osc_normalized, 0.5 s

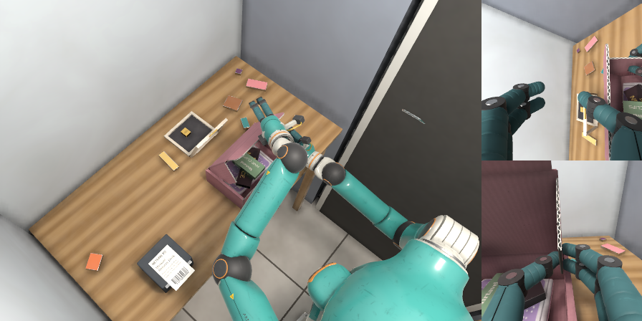R 583 -308 925, 100 5 -6, 5 -100 0, 0, tips 0 -8 145, 12 7 146, -12 7 146. L 587 -225 1119, 78 -42 -46, -52 -3 -86, 42, tips 0 30 145, 12 -30 146, -12 -30 147. Base. Camera 199 283 2023, 31 -35 -88, -71 -70 3

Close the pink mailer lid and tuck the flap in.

[0.000, 0.000, 0.000, 0.000, 0.000, 0.000, 1.00, 0.000, 0.000, 0.000, 0.000, 0.000, 0.000, 0.000, 0.000, 0.000, -0.123, -0.005, -0.311, -0.007, 0.205, -0.012, 0.29, 0.000, 0.009, -0.003, 0.000, 0.000, 0.000, 0.000, 0.000, 0.000, 0.000, 0.000, 0.000]
